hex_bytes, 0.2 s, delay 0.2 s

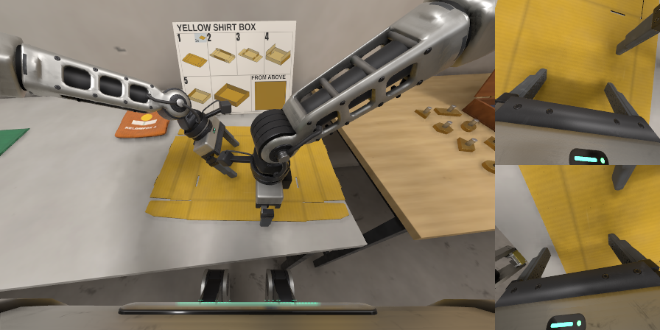R 40 371 190, 0 100 4, 2 -4 100, 110. L -42 370 323, 58 82 -1, -2 0 -100, 110. Base. Head 0 52. Camera 400, 0 78 62, 100 0 0

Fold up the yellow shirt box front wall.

8008008008008008000007C4801856800800800000800800800800800
